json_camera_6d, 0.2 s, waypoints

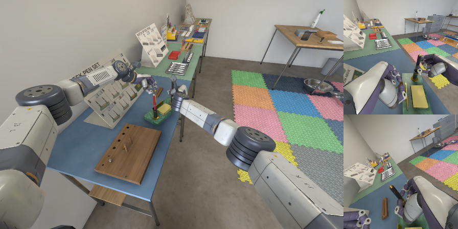R 3 -143 806, -56 -17 81, 78 -43 45, 2, tips 18 33 107, 19 57 108, 6 44 64, -10 42 57, -22 42 52. L -94 -129 781, 54 73 42, -34 65 -68, 1, tips 17 -34 106, 19 -56 107, 6 -44 66, -10 -41 59, -21 -41 53. Head 12 44. Camera 1350, 0 -72 -69
{"right": {"position": [0.003, -0.143, 0.806], "rotation": [-0.273, -0.887, -0.372, 0.780, -0.430, 0.454], "gripper": 0.002, "thumb": [0.018, 0.033, 0.107], "index": [0.019, 0.057, 0.108], "middle": [0.006, 0.044, 0.064], "ring": [-0.010, 0.042, 0.057], "little": [-0.022, 0.042, 0.052]}, "left": {"position": [-0.094, -0.129, 0.781], "rotation": [0.768, -0.227, -0.599, -0.339, 0.649, -0.681], "gripper": 0.001, "thumb": [0.017, -0.034, 0.106], "index": [0.019, -0.056, 0.107], "middle": [0.006, -0.044, 0.066], "ring": [-0.010, -0.041, 0.059], "little": [-0.021, -0.041, 0.053]}, "head": [0.206, 0.763]}

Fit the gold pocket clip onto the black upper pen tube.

{"right": {"position": [0.004, -0.143, 0.806], "rotation": [-0.273, -0.887, -0.372, 0.780, -0.430, 0.454], "gripper": 0.000, "thumb": [0.018, 0.036, 0.106], "index": [0.019, 0.052, 0.105], "middle": [0.006, 0.044, 0.065], "ring": [-0.010, 0.042, 0.058], "little": [-0.021, 0.042, 0.052]}, "left": {"position": [-0.058, -0.165, 0.775], "rotation": [0.597, -0.460, -0.657, -0.260, 0.663, -0.702], "gripper": 0.000, "thumb": [0.018, -0.037, 0.105], "index": [0.019, -0.054, 0.106], "middle": [0.006, -0.043, 0.067], "ring": [-0.010, -0.041, 0.059], "little": [-0.021, -0.041, 0.053]}, "head": [0.194, 0.762]}
